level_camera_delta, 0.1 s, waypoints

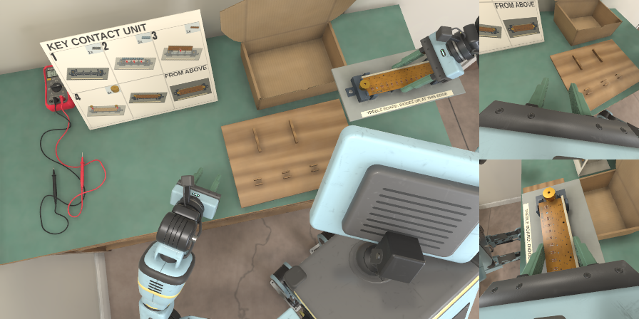R 423 795 418, -63 76 -16, -26 -2 97, 53. L -74 895 179, 26 64 72, 94 1 -35, 40. Base. Camera 1049, 1 97 24, 100 -1 0

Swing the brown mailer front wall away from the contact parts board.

R501492499501500501490 L500499499500499500500 B499497498
